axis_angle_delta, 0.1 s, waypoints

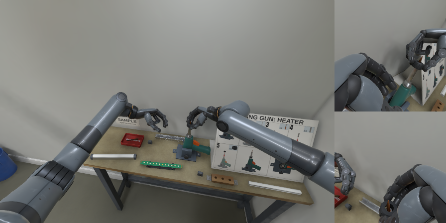R 647 -3 225, -15 56 -82, 96 27 1, 23, tips 17 28 123, 25 67 124, 6 66 124, -14 43 56. L 626 133 205, -40 -72 -57, -87 49 -1, 28, tips 17 -25 124, 25 -69 125, 6 -69 125, -13 -40 66. Base. Camera 134 15 709, 76 14 -63, 18 -98 0

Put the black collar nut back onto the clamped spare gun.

right position: -0.1 0.0 -0.3; rotation: -0.95 -0.30 -0.02 4.8; gripper: 0.8; thumb: 0.0 1.5 -0.4; index: 0.0 -0.7 -0.1; middle: 0.0 -0.9 -0.4; ring: 0.0 0.0 0.0
left position: -0.1 0.1 0.0; gripper: 2.7; thumb: 0.0 0.0 0.0; index: 0.0 0.0 0.0; middle: 0.0 0.0 0.0; ring: 0.0 0.0 0.0
base: 0.0 0.0 0.0
